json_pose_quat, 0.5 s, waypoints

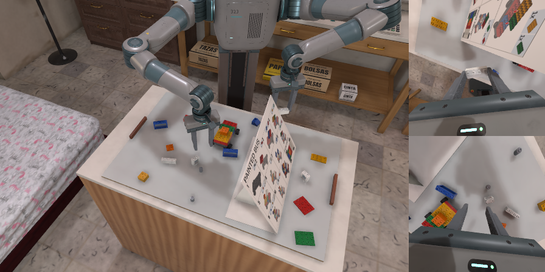R 667 -203 954, 0 0 -100, 30 -95 0, 54. L 518 132 1011, 1 0 -100, 16 -99 0, 62. Base. Camera 1431 -173 1876, -66 -2 -75, -1 100 -2
{"right": {"position": [0.667, -0.203, 0.954], "rotation": [0.001, -0.988, -0.153, 0.002], "gripper": 0.054}, "left": {"position": [0.518, 0.132, 1.011], "rotation": [0.001, -0.997, -0.079, -0.004], "gripper": 0.062}, "base": [0.000, 0.000, 0.000]}

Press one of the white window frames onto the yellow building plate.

{"right": {"position": [0.700, -0.238, 0.940], "rotation": [-0.002, -0.939, -0.343, 0.000]}, "left": {"position": [0.511, -0.031, 0.987], "rotation": [0.000, -0.986, 0.167, 0.000], "gripper": 0.052}}
